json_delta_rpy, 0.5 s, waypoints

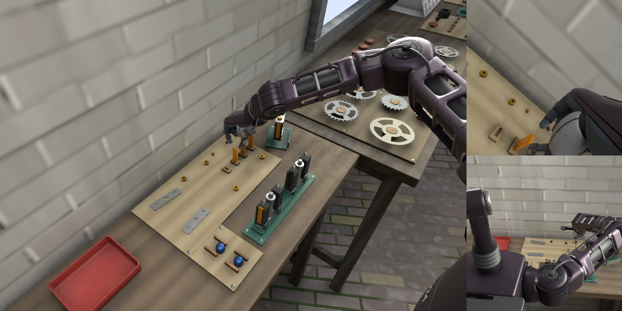R 614 -237 949, 0 0 -100, 100 -2 0, 13, tips 12 21 105, 12 57 105, 6 37 62, -8 34 55, -18 33 50. Base. Camera 223 276 1536, 44 -56 -70, -79 -62 1

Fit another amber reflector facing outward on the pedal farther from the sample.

{"arm": {"position": {"x": 0.4, "y": 1.2, "z": -21.4}, "rotation": {"roll": -0.1, "pitch": 0.0, "yaw": 1.2}, "thumb": {"thumb_x": 0.1, "thumb_y": 0.3, "thumb_z": 0.1}, "index": {"index_x": 0.3, "index_y": -0.6, "index_z": 0.0}, "middle": {"middle_x": 0.0, "middle_y": 0.1, "middle_z": 0.2}, "ring": {"ring_x": 0.0, "ring_y": 0.0, "ring_z": 0.1}, "little": {"little_x": 0.1, "little_y": 0.0, "little_z": -0.3}}, "base": {"forward": 0.0, "left": -0.1, "turn_left": 0.0}}
